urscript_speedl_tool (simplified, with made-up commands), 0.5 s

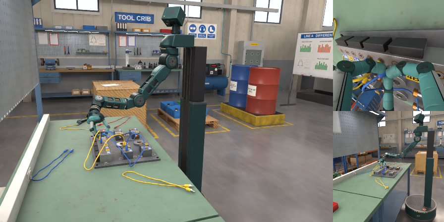R -361 495 1350, 33 83 -44, 38 31 87, 6, tips 0 -14 138, 4 2 132, -13 8 138. Base. Camera 1414, 1 24 97, 100 -2 0

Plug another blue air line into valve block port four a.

speedl(in_tool([0.015, 0.009, -0.010, -0.11, 0.20, 0.01]), a=5)
rq_move(255)
set_thumb([0.000, 0.000, 0.000])
set_index([0.004, 0.003, 0.004])
set_middle([-0.002, 0.000, 0.002])
set_base([0.000, 0.000, 0.000])
